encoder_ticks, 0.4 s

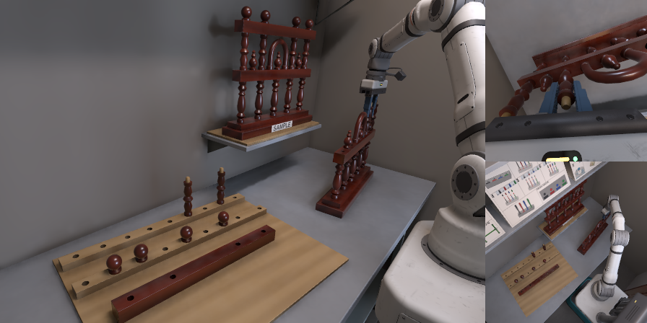R joints 50 34 75 0 71 -43, 455 -473 287, 0 0 -100, 13 99 0, 24. Torso joints 507. Base. Camera 94 684 494, 59 -72 -36, -76 -65 6
2620,2435,2905,2051,2853,1558,24,507,0,0,2048

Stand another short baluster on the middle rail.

2619,2436,2907,2051,2849,1558,0,507,0,0,2048
